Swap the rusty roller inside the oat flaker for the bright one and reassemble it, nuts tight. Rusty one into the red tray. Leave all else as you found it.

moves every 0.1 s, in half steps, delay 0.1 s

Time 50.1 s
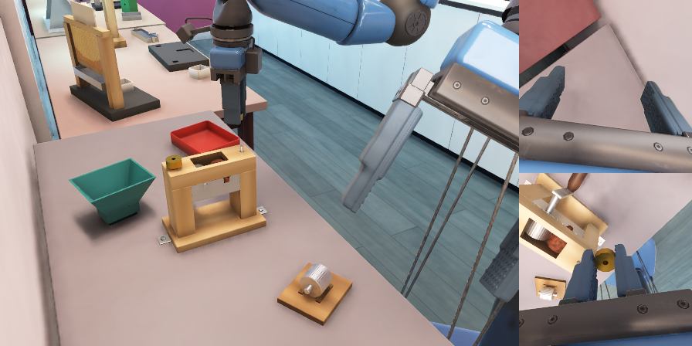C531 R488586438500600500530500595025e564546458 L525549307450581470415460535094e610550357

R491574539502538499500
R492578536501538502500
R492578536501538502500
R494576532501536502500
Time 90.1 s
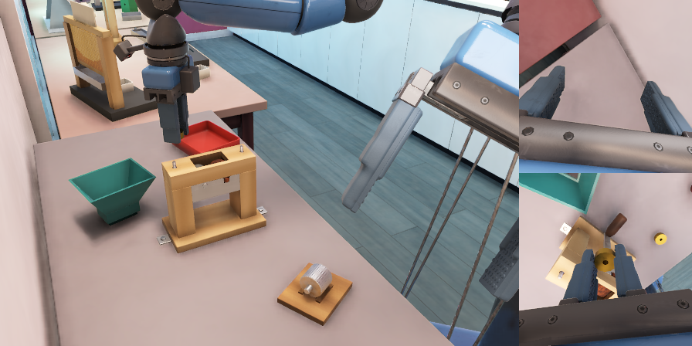C531 R463591431500600499533500594025e540534452 L525549307450581470415460535094e610550357

R496550571502538499500
R496556564501536502500
R495564560501536502500
R497570554500538500500
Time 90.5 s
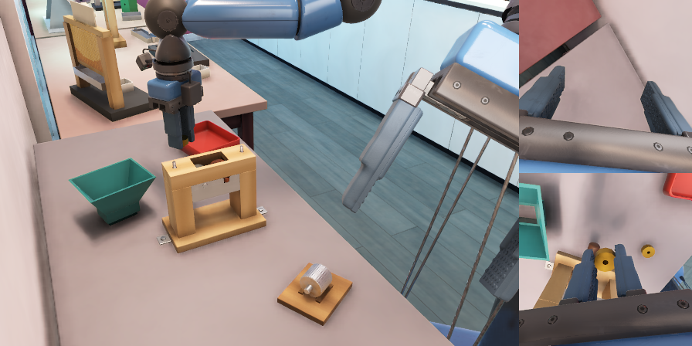C531 R462604446501600500558500581025e541535458 L525549307450581470415460534094e610550357

R496574545500538500500
R498574530501538502500
R498568515501536502500
R499554506501536502500
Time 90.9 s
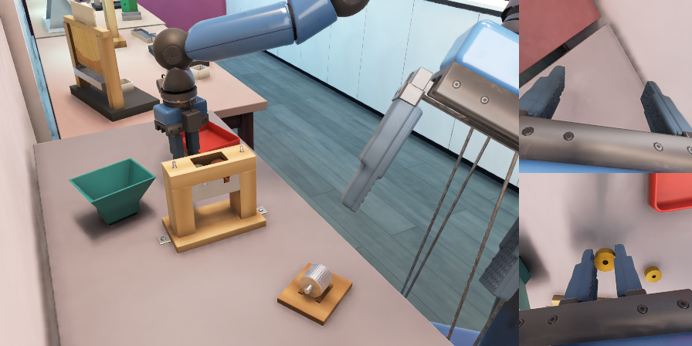C531 R462620453500600500579500561025e536532460 L525549307450581470415460535094e610550357

R500538500500536500500
R502524499500528500500
R500512500500518500518
R500504500500508500500
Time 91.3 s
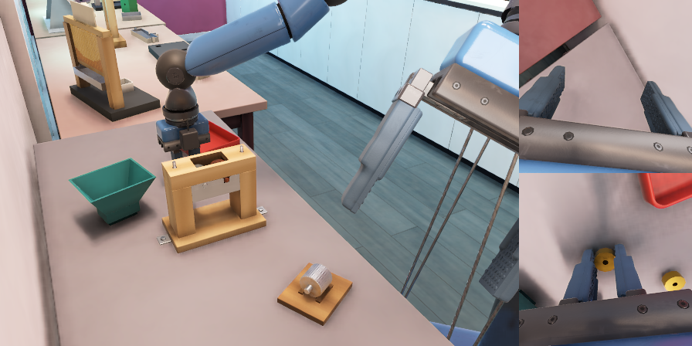C531 R462626453501600500590500543025e531528460 L525549306450581470415460534094e610550357

hold
hold
hold
hold
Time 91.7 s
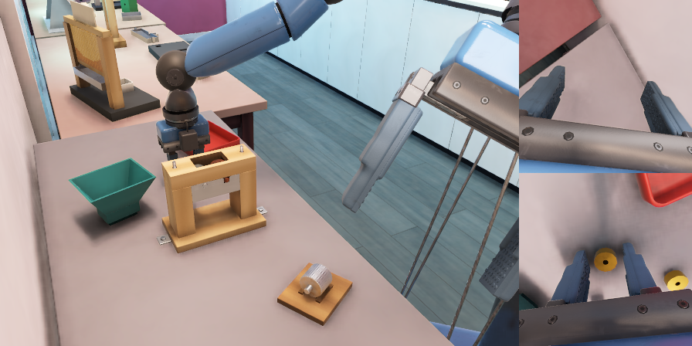C531 R462626453500600500591500542043e530528460 L525549307450581470415460534094e610550357

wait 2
R500486500
R500470500500502500532
R503454498499506503500
R505444492498510504500
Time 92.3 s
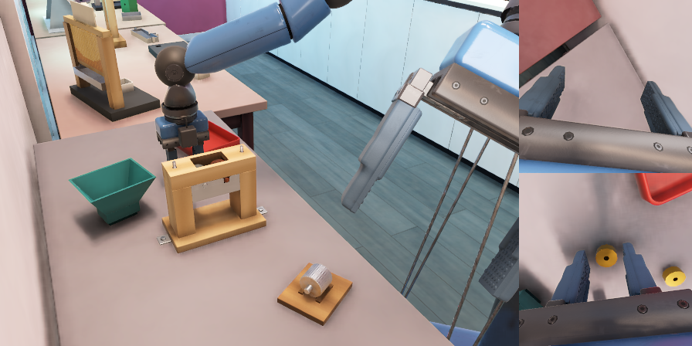C531 R461622453500600500591500541043e536532460 L525549307450581470415460534094e610550357

R507446486494518506500
R509452480491526508500
R510456479490532511500
R509456477490536511500
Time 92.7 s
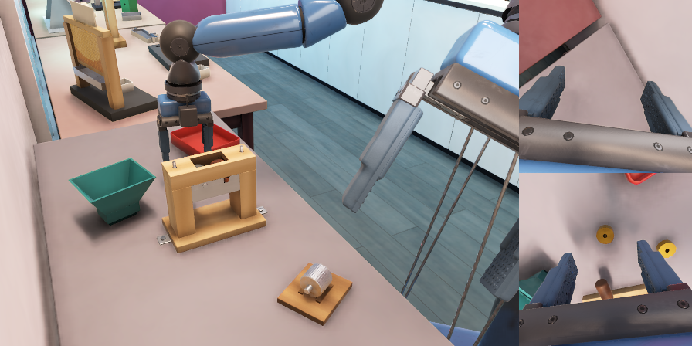C531 R463610450494600495596507526075e547539461 L525549307450581470415460534094e610550357

R511458476490536511500
R511458476489534512500
R511458476488534510500
R511456476487534509500
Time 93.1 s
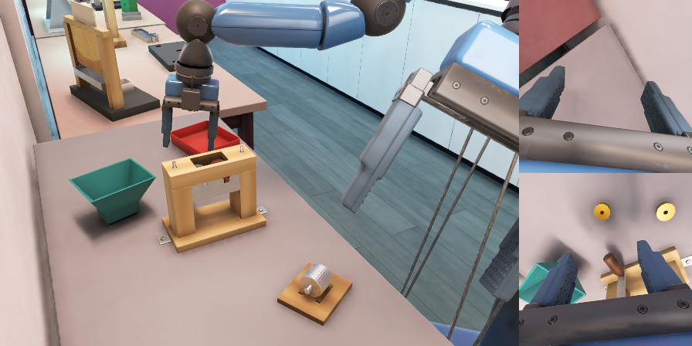C531 R465601445483598491598517498075e556543461 L525549307450581470415460534094e610550357

R509456477485534510500
R509458477484534508500
R511458476484534508500
R511458476482532509500
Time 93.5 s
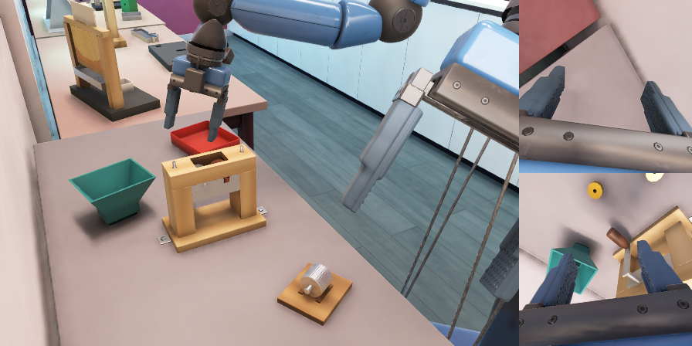C531 R467591440473595486593522470075e563546461 L525549307450581470415460534094e610550357

R512464474481532507500
R513468473481532507500
R514476470481532507500
R517484468480532506500
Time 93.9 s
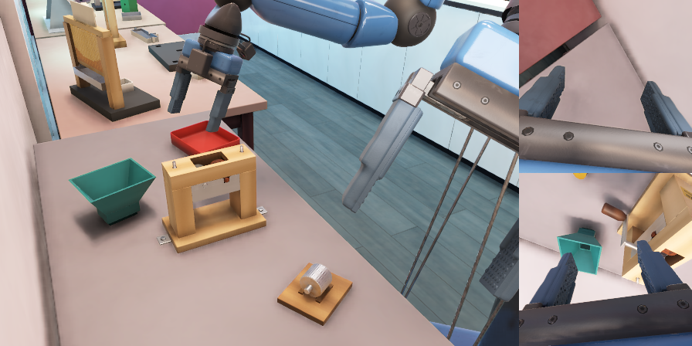C531 R470583434463591481581521445075e570547461 L525549307450581470415460534094e610550357

R519490462477530505500
R520496461477530505500
R522502460477530505500
R524504459477530505500
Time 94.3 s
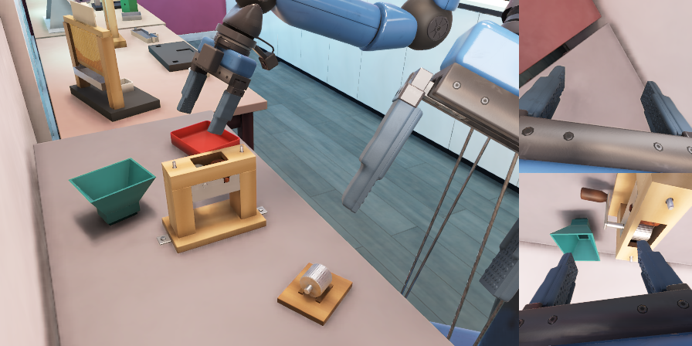C531 R474582426454585476564514425075e578549461 L525549307450581470415460534094e610550357

R524506459477528505500
R520512461477526505500
R508526469484520505500
R496540479492512503500
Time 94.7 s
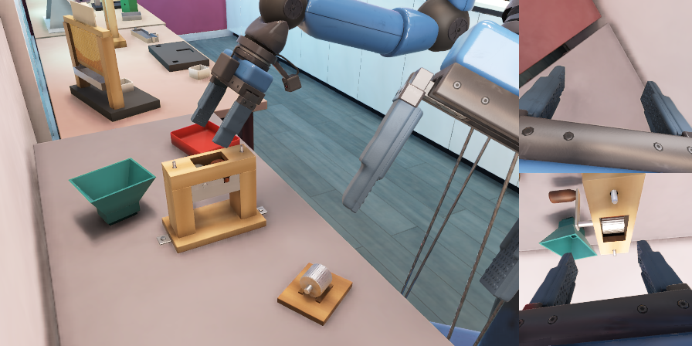C531 R479584417445579473547502412075e584550463 L525549307450581470415460534094e610550357

R490544488496504500500
R487542491497500499482
R491530496
R494518499
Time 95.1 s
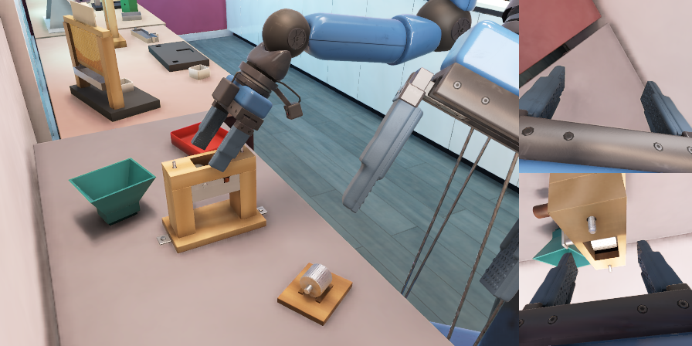C531 R477594414444578472544500410075e583550462 L525549307450581470415460534094e610550357

hold
hold
R500498500500500500460
R500500500500500500460
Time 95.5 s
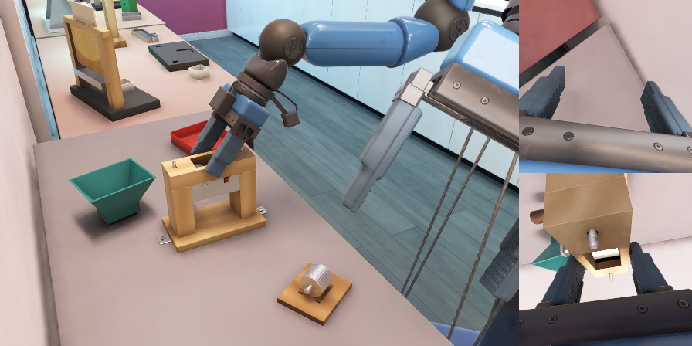C531 R476595414444578472544500410052e582549462 L525549307450581470415460534094e610550357

R500500500500500500490
R500500500500500500490
R500500500500500500490
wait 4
R500492500
R500482500
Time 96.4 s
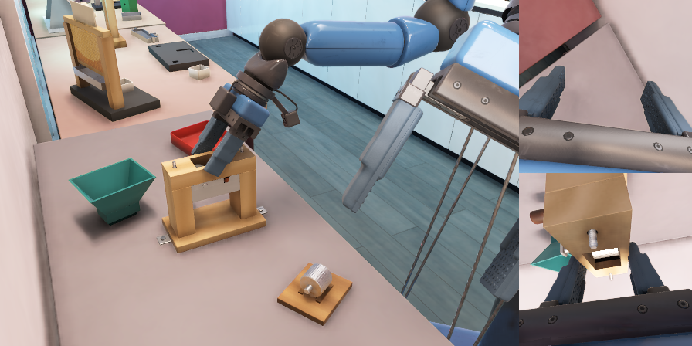C531 R476594414444578472544500410052e583550462 L525549307450581470415460534094e610550357

R500468500
R500456500
R500448500
R501448497
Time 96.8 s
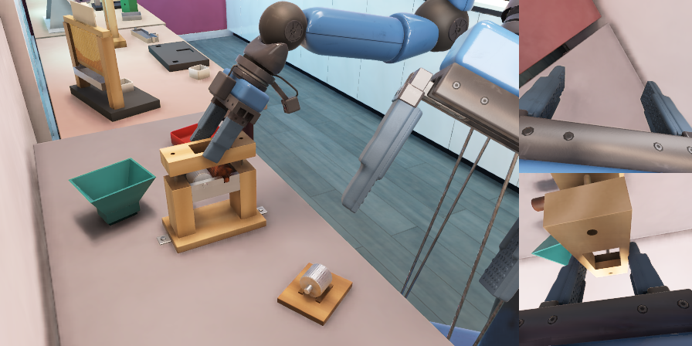C531 R476586414444578472544500410052e582549462 L525549307450581470415460534094e610550357

R502462485
R505480466
R509506440
R510532420
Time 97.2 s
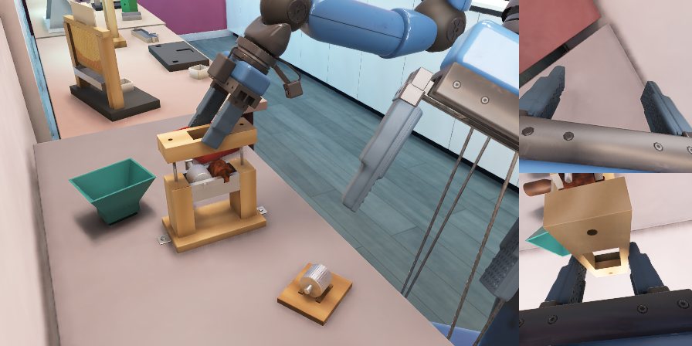C531 R477581406444578472544500410052e580549460 L525549307450581470415460534094e610550357

R511556417
R511570424
R510580434
R509586440
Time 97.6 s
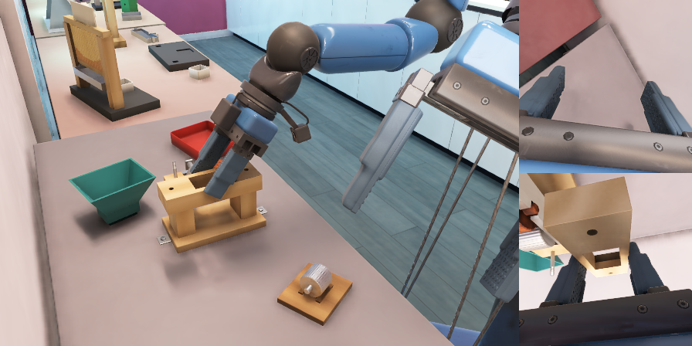C531 R479596389444578473544500410052e576548454 L525549306450581470415460534094e610550357

R510588449
R506584458
R504572476
R503554493
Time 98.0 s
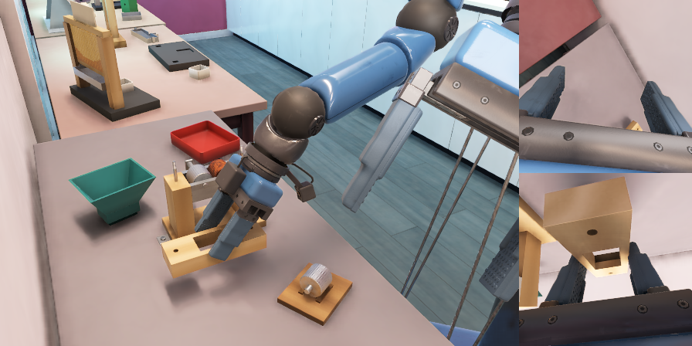C531 R480614380444578472544500410052e570546448 L525549306450581470415460534094e610550357

R503530501
hold
hold
hold
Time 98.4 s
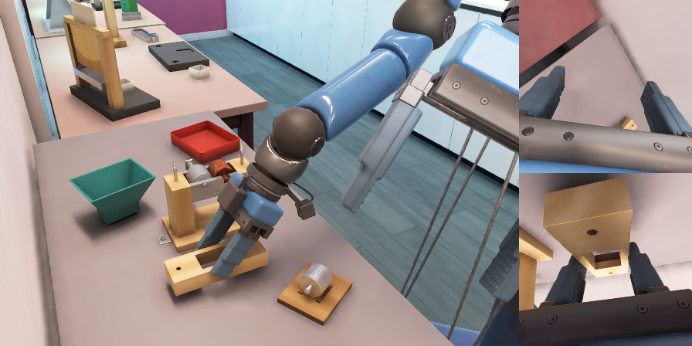C531 R480618380444578472544500410052e570546447 L525549307450581470415460534094e610550357

R500504500
R500508500
R500514500
R500518500
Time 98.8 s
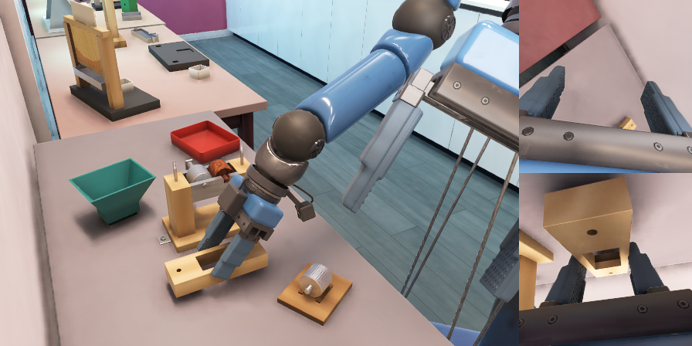C531 R480620380444578472544500410052e569545446 L525549306450581470415460534094e610550357

R500516500
R500512500500498500523
hold
hold
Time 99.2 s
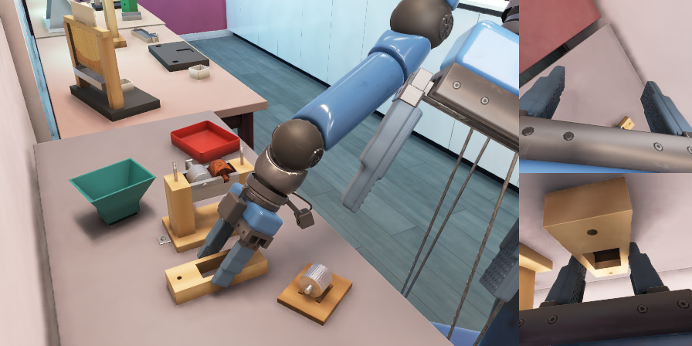C531 R480623380444578472545500411052e568545445 L525549307450581470415460534094e610550357

hold
hold
hold
hold
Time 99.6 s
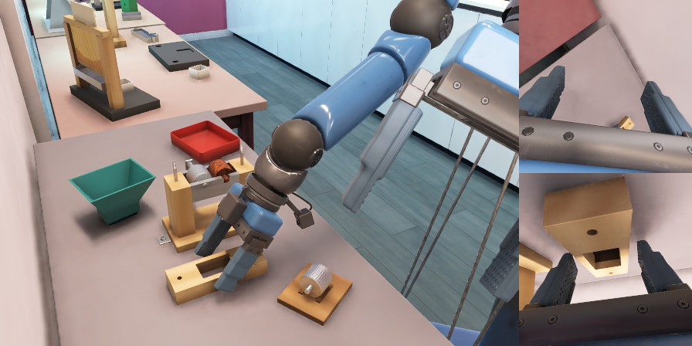C531 R480623380444578472545500411075e568545445 L525549307450581470415460534094e610550357

hold
R504490502
R508476505
R513458509
R515440512500500500478
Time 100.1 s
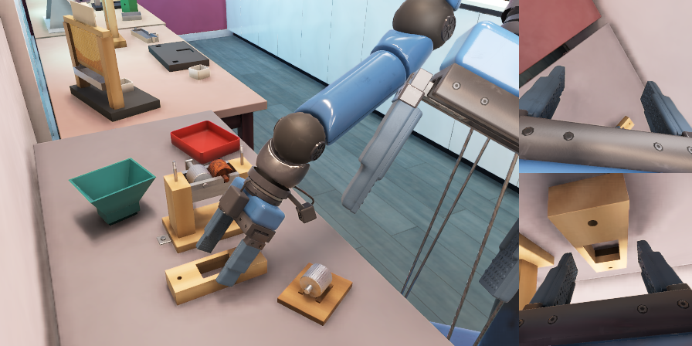C531 R482618381444578472545500411075e571546448 L525549306450581470415460534094e610550357

R513428520
R508420528
R503414534
R500414540501502502500
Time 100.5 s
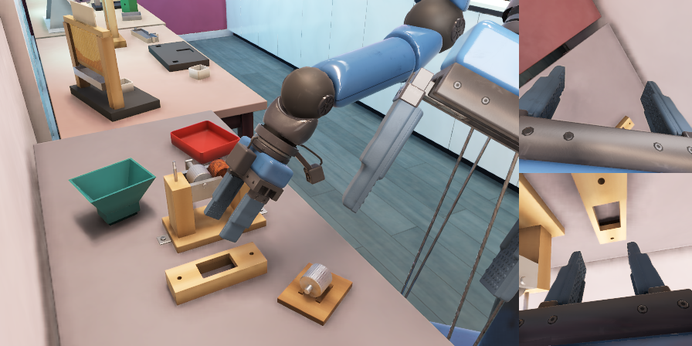C531 R484600387444578472545500411053e578548455 L525549307450581470415460534094e610550357

R499426550
R499440562
R500456574
R499472581
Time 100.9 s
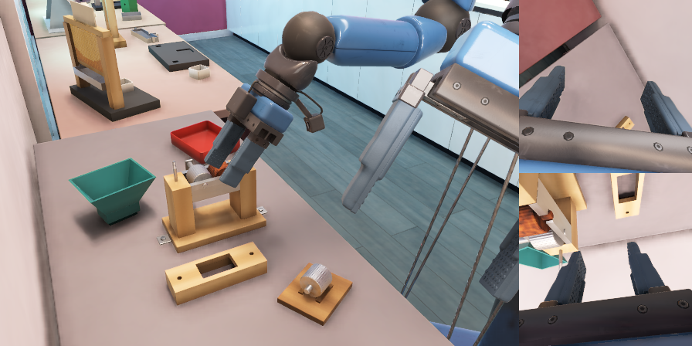C531 R484587400444578472544500410053e583550461 L525549306450581470415460534094e610550357

R498490587
R497506580
R493526552
R488540522
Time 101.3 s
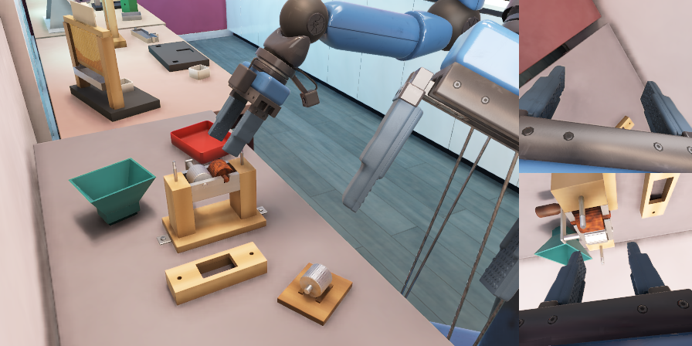C531 R483588416444578472544500410053e589550465 L525549307450581470415460535094e610550357

R486544504
R486538497500500500485
R491526496
R495514496
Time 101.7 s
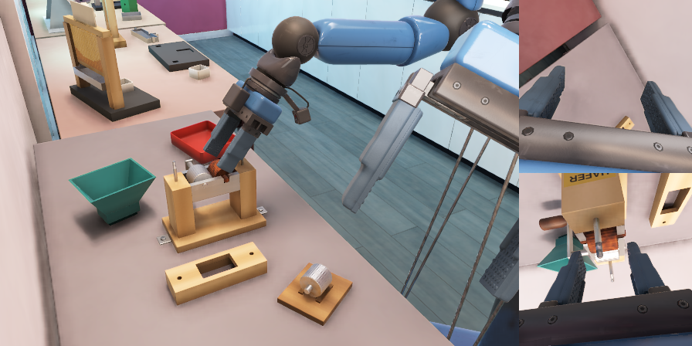C531 R481596416444578472544500410053e587550464 L525549306450581470415460534094e610550357

R499506498
hold
hold
R500498500500500500463
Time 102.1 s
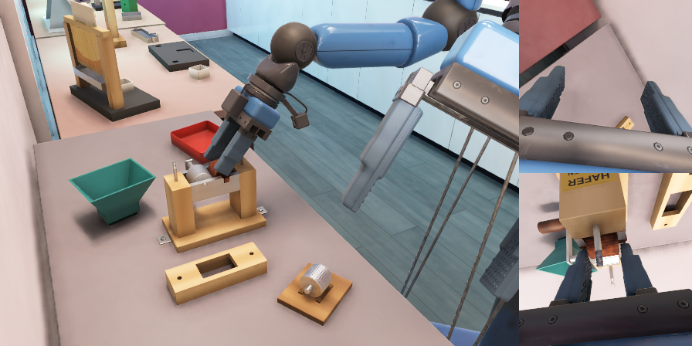C531 R481597416444578472544500410038e587550464 L525549307450581470415460534094e610550357

hold
hold
hold
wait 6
R500490500
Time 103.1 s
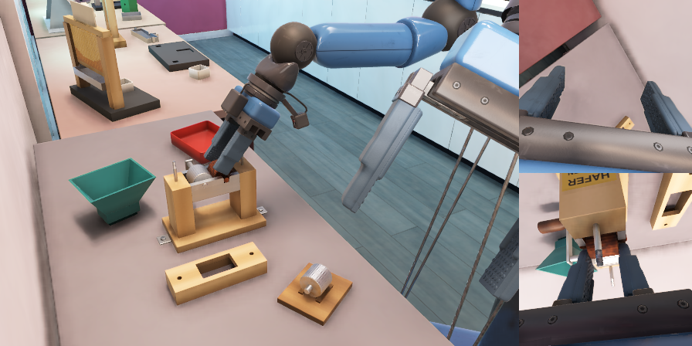C531 R480597416444578472544500410034e587550464 L525549307450581470415460534094e610550357

R500480500
R500466500
R501452502
R502450506500502500500
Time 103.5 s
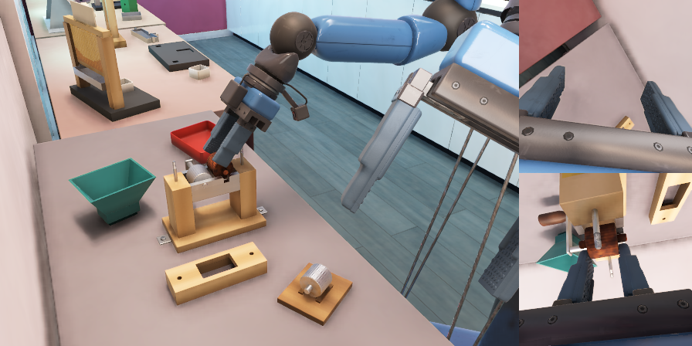C531 R480590416444578472544500410034e587550464 L525549307450581470415460534094e610550357

R498456515500504500500
R492472543500512500500
R486490571502518499500
R484508593502524499500
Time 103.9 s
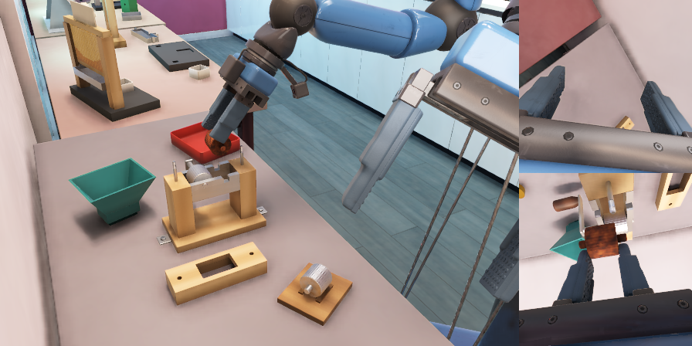C531 R479584425442579477537500407034e588550464 L525549306450581470415460534094e610550357

R481518604500528500500
R482526609501530502500
R483528608501530502500
R482530606500530504500
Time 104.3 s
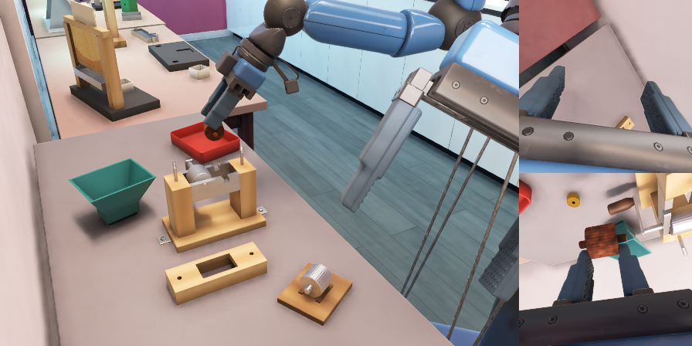C531 R475590449439578490516500401034e590550465 L525549307450581470415460535094e610550357

R481532607500528504500
R482532609500528504500
R482530606500530504500
R482532606500530504500
